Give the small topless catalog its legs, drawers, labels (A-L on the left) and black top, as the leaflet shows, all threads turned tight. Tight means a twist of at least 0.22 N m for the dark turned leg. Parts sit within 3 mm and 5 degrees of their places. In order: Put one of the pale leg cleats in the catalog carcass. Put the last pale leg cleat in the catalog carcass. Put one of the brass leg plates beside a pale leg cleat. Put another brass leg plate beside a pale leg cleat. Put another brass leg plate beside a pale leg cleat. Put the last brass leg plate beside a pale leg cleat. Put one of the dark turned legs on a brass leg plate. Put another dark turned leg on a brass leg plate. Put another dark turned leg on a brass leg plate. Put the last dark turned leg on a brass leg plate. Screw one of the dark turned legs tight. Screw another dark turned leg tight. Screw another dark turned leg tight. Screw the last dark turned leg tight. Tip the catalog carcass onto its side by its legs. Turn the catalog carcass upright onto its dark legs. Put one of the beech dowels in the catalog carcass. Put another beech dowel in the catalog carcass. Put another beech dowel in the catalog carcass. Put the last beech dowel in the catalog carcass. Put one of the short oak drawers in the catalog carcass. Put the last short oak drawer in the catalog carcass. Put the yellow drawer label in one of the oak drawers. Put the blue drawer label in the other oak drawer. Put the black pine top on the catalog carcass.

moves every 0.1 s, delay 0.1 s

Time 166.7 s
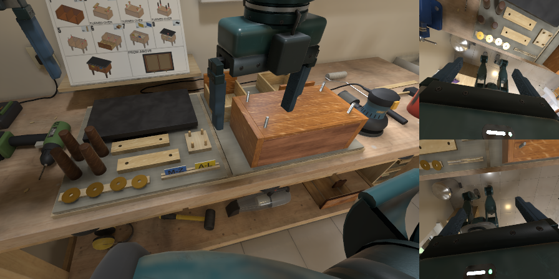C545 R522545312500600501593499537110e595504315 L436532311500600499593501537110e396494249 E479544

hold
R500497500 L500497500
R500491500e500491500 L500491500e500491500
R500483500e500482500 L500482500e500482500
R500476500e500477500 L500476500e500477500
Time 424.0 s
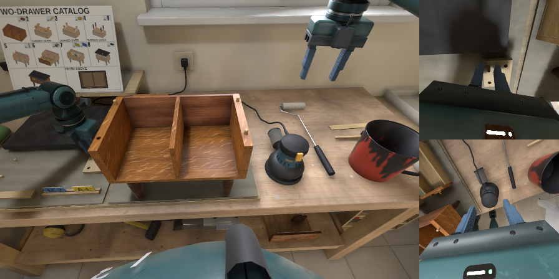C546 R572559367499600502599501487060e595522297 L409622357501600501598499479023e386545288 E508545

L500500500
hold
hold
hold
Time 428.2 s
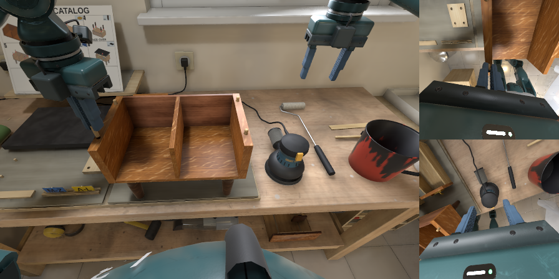C546 R572559367499600501599501487060e595522297 L448564323499600499598501479007e386527287 E508545

L500506500
L500505500
hold
hold
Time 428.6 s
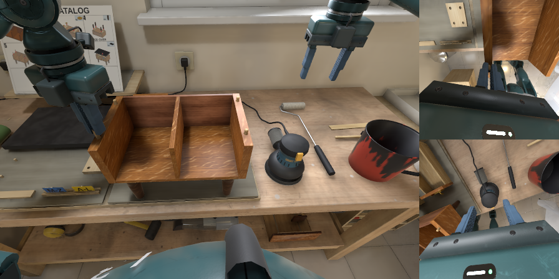C546 R572559367499600501599501487060e595522297 L449566323499600499598500479007e385528287 E508545

hold
L500503500
L500506500
L500506500
L500504500
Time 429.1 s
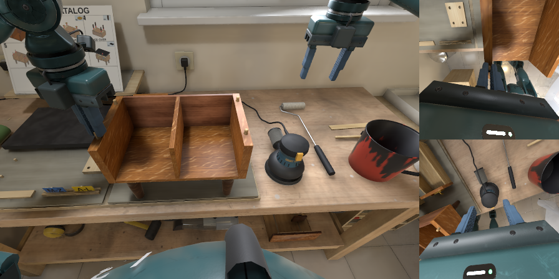C546 R572559367499600502599501487060e595522297 L449567323499600499598501479007e385529287 E508545

hold
hold
hold
L500500500500500500513
hold
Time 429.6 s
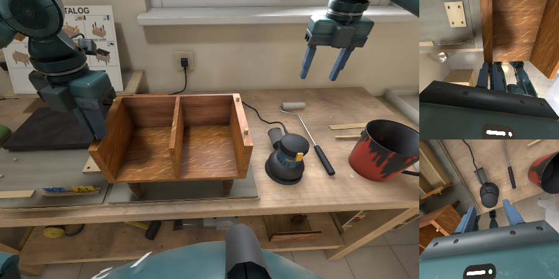C546 R572559367499600502599501487060e595522297 L449568323499600499598500479007e385529287 E508545

hold
hold
L500495500
L500486500
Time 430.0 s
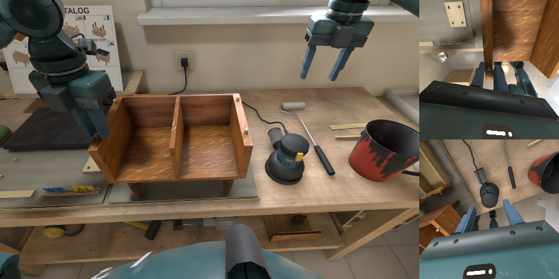C546 R572559367499600502599501487060e595522297 L449568323499600499598500479020e385529287 E508545

L500481500
L500482500
L500487500
hold
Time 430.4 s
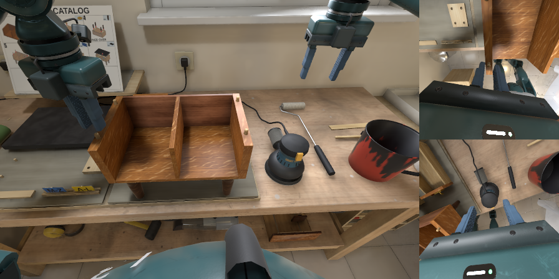C546 R572559367499600502599501487060e595522297 L448562323499600499598500479020e386527288 E508545

hold
hold
B503502503
B512509512
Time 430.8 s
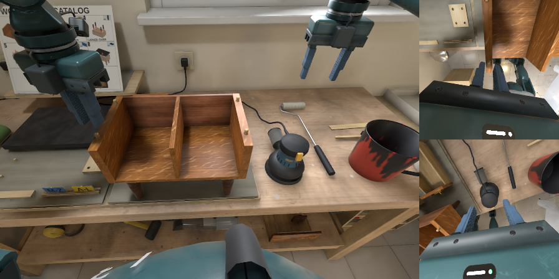C546 R572559367499600502599501487060e595522297 L448560323499600499598500479020e386527288 E508545

B524518524
B534525535
B539530541
B540530541
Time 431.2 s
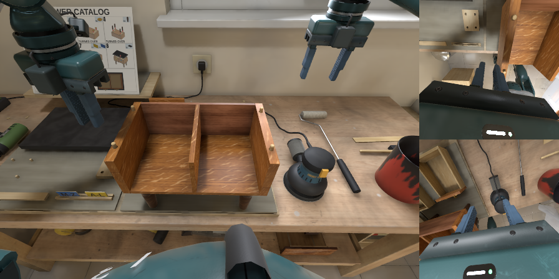C545 R572559367499600502599501487060e595522297 L448560323499600499598501479020e386527288 E508545

B536527537
B527520528
B515511516
hold
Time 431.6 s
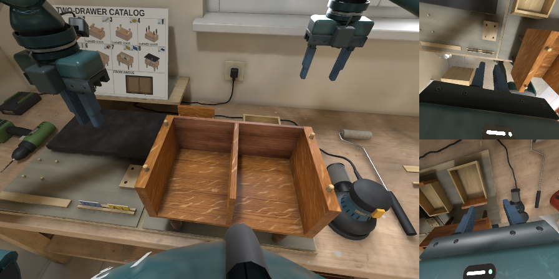C546 R572559367499600501599501487060e597522295 L449561323500600498598500479020e388526287 E508545

hold
hold
hold
hold
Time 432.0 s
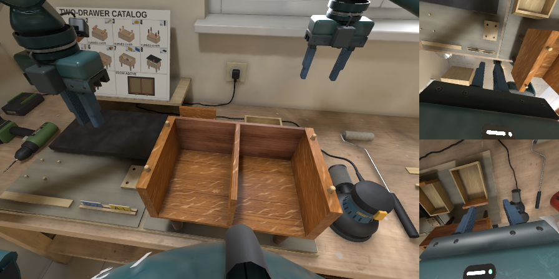C545 R572559367499600502599501487060e595522297 L448560323499600499598501479020e386527288 E508545

hold
hold
L505502506500500500540
L510506514500499500540
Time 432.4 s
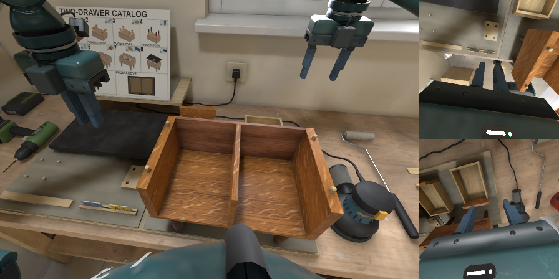C546 R572559367499600502599501487060e595522297 L449560323499600499598501479020e386527288 E508545

L519511524500499500540
L526514531501499500540
L530516536501498500534
L531516539
